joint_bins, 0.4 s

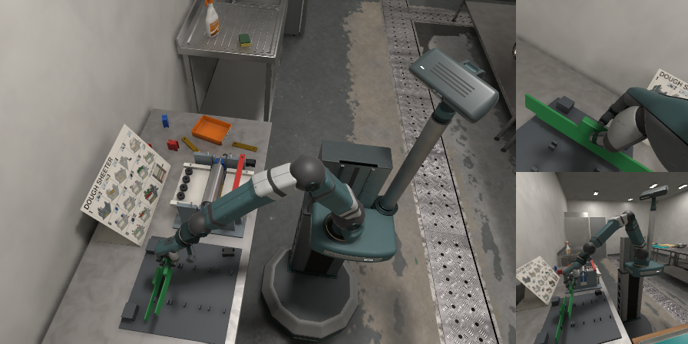R joints 70 27 99 13 26, 301 -586 192, 29 -2 -96, -1 -100 2, 0, tips 15 37 124, 16 58 126, 7 45 63. Torso joints 645. Base. Camera 685 -249 1305, -59 -7 -80, -14 99 2

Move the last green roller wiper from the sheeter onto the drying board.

128 154 132 98 128 2 128 128 128 128 128 128 128 128 128 128 128 128 128
